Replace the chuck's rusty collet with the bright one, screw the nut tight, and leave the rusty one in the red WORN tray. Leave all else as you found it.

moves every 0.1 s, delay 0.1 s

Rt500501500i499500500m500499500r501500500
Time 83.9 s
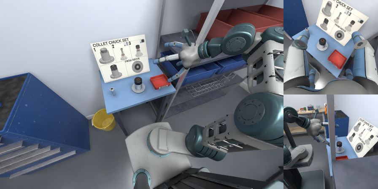C554 R537578359442567546580539546160t500407658i593500658m500593658r407500658e571547269

R492505503496502498500t500512500i488500500m500488500r512500500
R479512508489506496500
R466519514482510494500t500511499i489500499m500489499r511500499
R459523516478515493500t500511499i490500499m500490499r510500499
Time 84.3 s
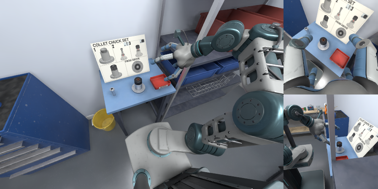C554 R532582361447574542584540536145t500418658i582500658m500582658r418500658e571547271

R457525517477518493500t500512500i489500500m500489500r511500500
R458525515478520492500t500513500i488500500m500488500r512500500
R459526515479520489500t500513500i488500500m500488500r512500500
R458527516480518486500t500512500i488500500m500488500r512500500
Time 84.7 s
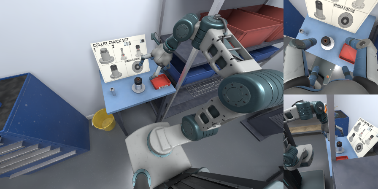C554 R514593367466591525594535500117t500433657i570500658m500570658r430500658e570547288

R458530517481514482500t500512500i488500500m500488500r512500500
R459533516483511480500t500512500i488500500m500488500r512500500
R466533512487508484500t500512500i488500500m500488500r512500500
R478531507493504491500t500505500i488500500m500488500r512500500
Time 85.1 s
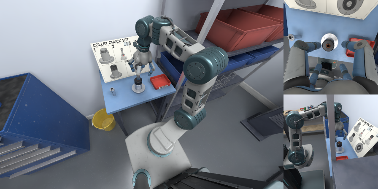C554 R498608372494600504597507475087t500449657i555500658m500555658r445500658e553549314

R491521504498502496500t500505500i494500500m500494500r506500500
R497509501i495500500m500495500r505500500
Rt500504499i494500499m500494499r506500499
Rt500512497i481500495m500481495r519500495
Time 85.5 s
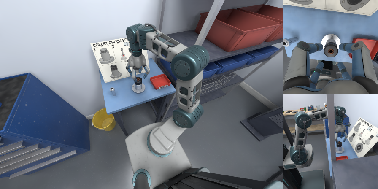C554 R494615373500600500596500472072t500455657i546500658m500546658r454500658e544552322

Rt500505499i493500498m500493498r507500498
R500507500500504500500t500498501i501500501m500501501r499500501
R501517500500510500500i507500503m500507503r493500503
R502522500500514500500
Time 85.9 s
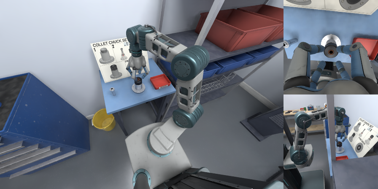C554 R494617373500600500595500468060t500460657i539500656m500539656r461500656e544552321

R501522500500516500500t500500501i500500501m500500501r500500501
R501520500500514500500t500504500i495500500m500495500r505500500
R500516500500510500500t500505500i494500500m500494500r506500500
R500510500501506501500t500505500i494500500m500494500r506500500
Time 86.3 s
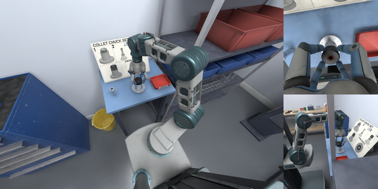C554 R494626373500600500586499449059t500460658i538500658m500538658r462500658e543553322

Rt500505500i495500500m500494500r501500500
R500501500500500500500t500505500i499500500m500500499
Rt500507498i488500496m500488496r513500496
Rt500518492i470500486m500470486r531500486
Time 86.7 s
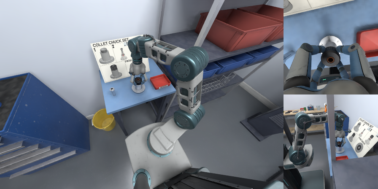C554 R494628373500600500584500446054t500464658i536500658m500537658r463500658e543553321

R500500500500485500500t500528485i456500474m500455474r545500474e500504499
R500499500500461500500t500530485i454500472m500453472r547500472
R500499500500444500500r546500472
R500499500500439500500
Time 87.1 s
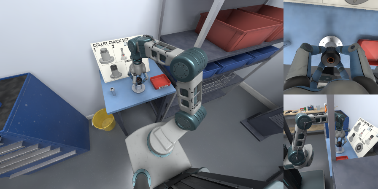C554 R494628373500600500598500479050t500466656i534500657m500535657r465500657e543554322

R500499500500439501500t500529486
R500499499500439501500
R500499499500440500500
R500499499500440500500
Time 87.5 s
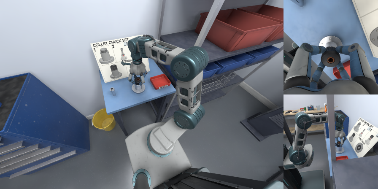C554 R494628373500600500577500564050t500466656i534500657m500535657r465500657e543553321

R500499500500440500500e500501500
R500499500500439500500
R500499499500440500500
R500499500499440500500
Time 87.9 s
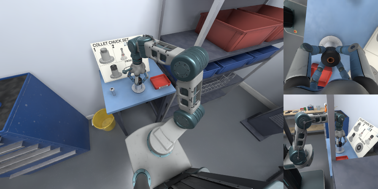C554 R494628373500600501497499600050t500466656i534500657m500535657r465500657e543553321

R500499500499440500500
R500499499500440500500e500503499
R500499499500440500500
R500499499500440500500
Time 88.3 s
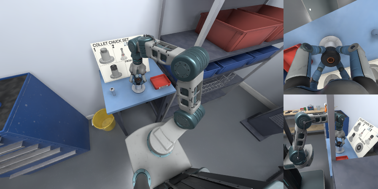C554 R494628373500600500420499561050t500466656i534500657m500535657r465500657e544553321

R500499500500440499500
R500499500500440499500
R500499500500440500500
R500499500500440500500
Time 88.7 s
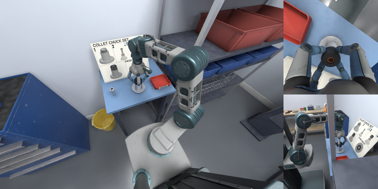C554 R494628373500600500403500476050t500466656i534500657m500535657r465500657e544552321

R500499500500440500500
R500499500500440499500e499502499
R500499500501440500500
R500499500501440500500t500527487i456501474m500456474r544501474
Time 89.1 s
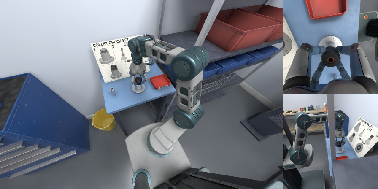C554 R494628373500600500458500409050t500466656i534500657m500535657r465500657e544552322

R500499500500440500500t500514495i477501491m500477491r523501491
R500499500500440500500t500499500i501500500m500501500r499500500
R500499500501455500500t500498500i502500500m500502500r498500500
R500499499501479500500t500496500i504500500m500504500r496500500
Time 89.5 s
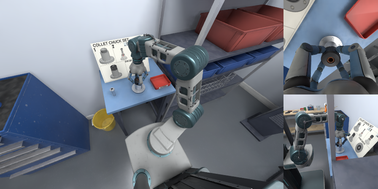C554 R494628373500600499543499410053t500464657i536500658m500537658r463500658e543552322

R500500499500511500500t500494500i506500500m500505500r495500500
R500500500500540500500t500494501i506500500m500505500r495500500e500503499
R500500501500556500500t500497501i504500500m500503500r497500500
R501500500500560500500
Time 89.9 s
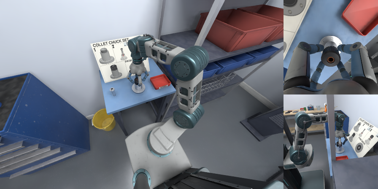C554 R494628373500600500516500401065t500458657i542500658m500542658r458500658e544552322

R500501500500560500500
R500500500500560500500
R500499500500560500500
R500500500500560500500e500503499
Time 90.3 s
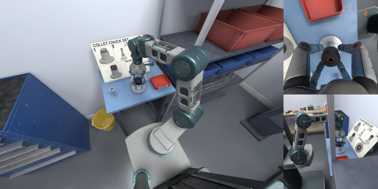C554 R494628373500600500433500426066t500458658i543500658m500542658r458500658e544552321

R500500500500560500500
R500500500500560500500
R500500500499560500500
R500500500499560501500
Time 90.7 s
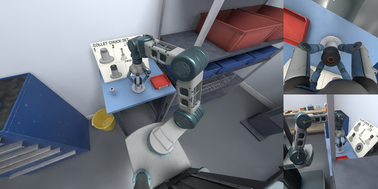C554 R494628373500600500400500507066t500458658i543500658m500542658r458500658e543553321

R500500500500560501500
R500500500500560500500
R500500500500560500500e499504500
R500500500500560500500
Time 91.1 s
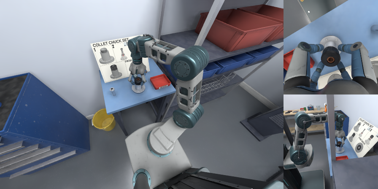C554 R494628373500600500443500582066t500458658i543500658m500542658r458500658e544552321

R501500500500560500500
R500500501500560501500
R500500500500560501500
R500499499500560500500
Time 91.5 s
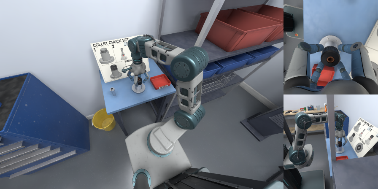C554 R494628373500600500529500596066t500458658i543500658m500542658r458500658e543553321

R500500500500560500500
R500500500500560500500
R500500500500560500500e500504499
R500500500500560500500t500502500i498500500m500499500r502500500
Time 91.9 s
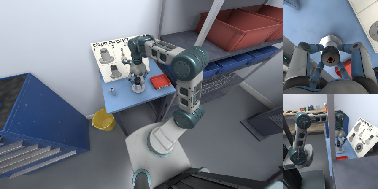C554 R494627373500600500593500537066t500458658i543500658m500542658r458500658e543552321

R501500500500561500500t500505500i495500500m500495500r505500500
R500500500500560501500t500505500i495500500r505500500
R499500500500544501500t500505500i495500500m500495500r505500500
R500500500500521500500t500505500i495500500m500495500r505500500
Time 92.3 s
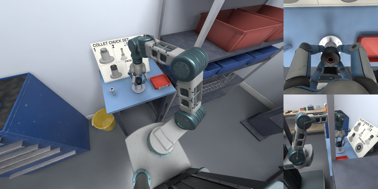C554 R494628373500600500588500453057t500462658i539500658m500538658r462500658e544553321

Rt500501500i495500500m500495500r506500500
Rt500507498i490500497m500490497r510500497
Rt500519492i473500488m500472488r528500488
R500500500500484500500t500530485i458500476m500458476r543500475
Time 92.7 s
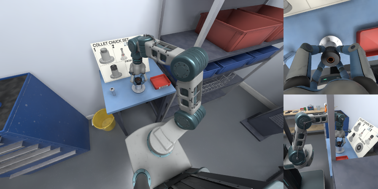C554 R494628373500600500583500444053t500464658i536500658m500536658r464500658e543553322

R500499500500460500500t500531484i455500473m500455473r546500472
R500499500500444500500
R501499500500440500500
R501499499500440500500e501501498
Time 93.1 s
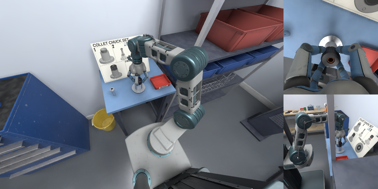C554 R494628373500600500600500502050t500466657i534500657m500535657r465500657e543553322

R501499499500440500500
R501499499500440501500
R501499500500439500500
R501499500500439500500
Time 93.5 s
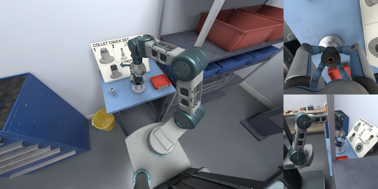C554 R494628373500600500561500579050t500466657i535500657m500535657r465500657e544553321

R501499500500440500500
R501499500500440500500e500504499
R501499500500440500500
R501499500500440500500
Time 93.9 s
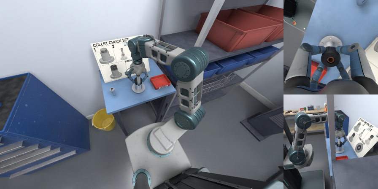C554 R494628373500600501476499597050t500466657i535500657m500535657r465500657e544553321

R501499500499440499500
R501499500500440499500
R501499500500440500500
R501499500500440500500
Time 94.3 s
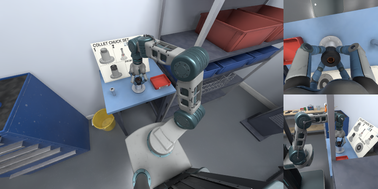C554 R494628373500600500409500542050t500466656i535500657m500535657r465500657e544553321

R501499500500440499500
R501499500500440499500
R501499500500440500500e500503500
R501499500500440500500
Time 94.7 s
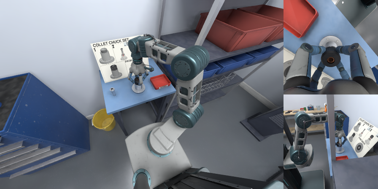C554 R494628373500600500411500455050t500466656i534500657m500535657r465500657e544552321

R501499500501439500500
R500499500501439499500
R500499500501440499500t500528487i458500475m500457474r543500474
R500499500500440500500t500514495i478500491m500477491r523500491
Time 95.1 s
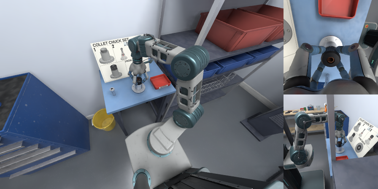C554 R494627373500600500480500402050t500466657i534500657m500535657r465500657e544552322

R501499500500440500500t500499500i501500500m500501500r499500500
R501499500501455500500t500498500i502500500m500502500r498500500
R500499500501480500500t500496500i504500500m500504500r496500500
R500500500500511500500t500495500i506500500m500506500r495500500
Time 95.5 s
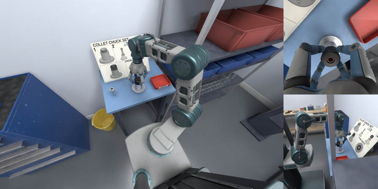C554 R494627373500600500550500414056t500463657i537500657m500537658r462500658e544551322

R500500500500539500500t500494500r495500499
R500500500500555500500t500497500m500503500r497500500
R500500500500560500500r499500500
R500500500500561500500
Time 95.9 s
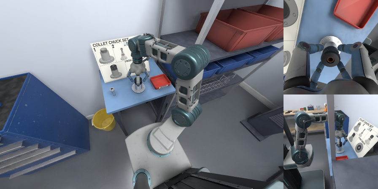C554 R494627373500600500494500400066t500457657i542500657m500542658r457500657e544551322

R500500500500560500500
R500500500500560500500
R500500500499560500500
R500500500499560500500
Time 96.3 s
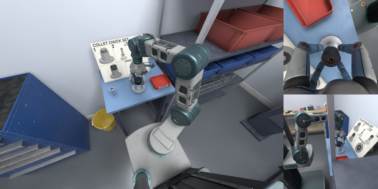C554 R494627373500600500418500443066t500457657i542500657m500543658r457500658e544551321

R500500500500560500500
R500500500500560500500
R500500500500560500500
R500500500500560500500
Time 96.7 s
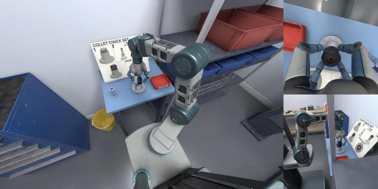C554 R494627373500600500404500529066t500457657i542500657m500543658r457500658e543550322

R499499500500560500500
R500500500500560501500
R500500500500560501500
R500500500500560500500
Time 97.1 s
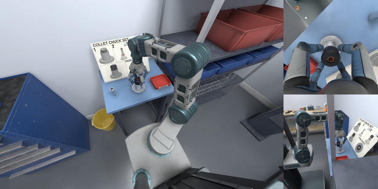C554 R494627373500600500463500593066t500457657i542500657m500543658r457500658e543549321

R500500500499560500500
R500500500500559500500e503510501
R501500500500560500500
R501500498500560501500
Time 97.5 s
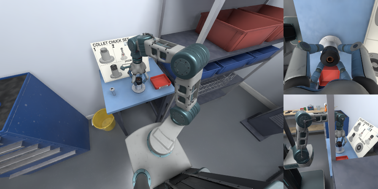C554 R494627373501600500549500587066t500457657i542500657m500543658r457500658e543550322

R499500501500560501500
R500500500500560500500
R501499500500560500500i499500500m500499500r501500500
R499500500500560500500t500504501i495500500m500495500r505500500
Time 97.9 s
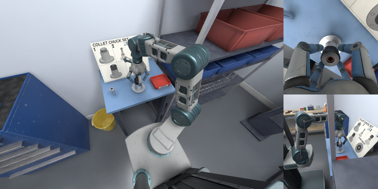C554 R494627373500600500599500516066t500457657i542500657m500543658r457500658e543551322

R500500500500560500500
R500500500500544500500t500504500i495500500m500495500r505500500
R500500500500520500500t500506500i495500500m500495500r505500500
Ri495500500m500495500r502500500
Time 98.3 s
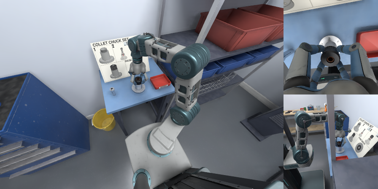C554 R494627373500600500584500446057t500462658i537500657m500537658r462500658e543550322

Rt500501499i498500499m500498499r503500499
Rt500513495i480500492m500479492r522500492
R500500500500485500500t500525489i464500482m500463481r538500481
R500500500500461500500t500531484i455500473m500455472r546500472
R500499500500444500500i456500474m500456473r545500473
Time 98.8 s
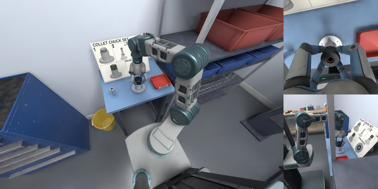C554 R494627373500600500588500453052t500464657i535500657m500535657r464500657e543550322

R500499500500440500500t500530485m500456474
R500499500500440500500
R500499499500440500500
R500499499500439501500
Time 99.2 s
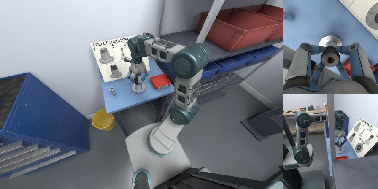C554 R494627374500600500594500535051t500464656i534500657m500534657r464500657e543550322

R500499499500439501500
R500499499500440500500
R500499499500440500500
R500499499500440500500
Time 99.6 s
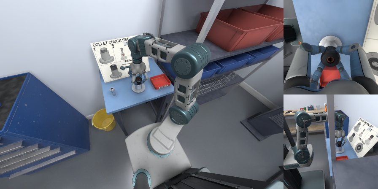C554 R494627373500600500531500595051t500465656i534500657m500534657r465500657e543550321

R500499499500440500500e502505500
R501499499500440500500
R501499499500440500500
R501499500499440499500
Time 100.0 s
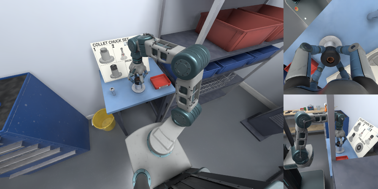C554 R494627373499600501445499583051t500465656i534500657m500535657r464500657e543551321

R501499500500440499500
R501499500500440500500
R501499500500440500500
R501499500500440499500
